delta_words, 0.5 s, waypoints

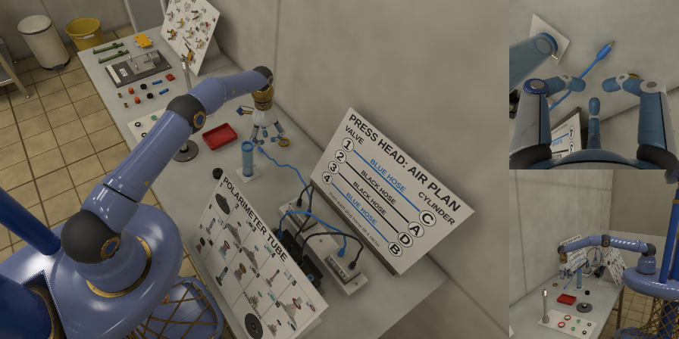R 46 896 785, 10 98 -15, 76 3 65, 28, tips 0 -22 133, 19 11 133, -19 11 132. Base. Camera 982, 0 81 59, 100 0 0

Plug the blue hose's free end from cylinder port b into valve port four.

R left 4 down 41 near 2 tipnear 1 cw 2 tipright 1 open 1t500500500i500500500m500500500 B500500500
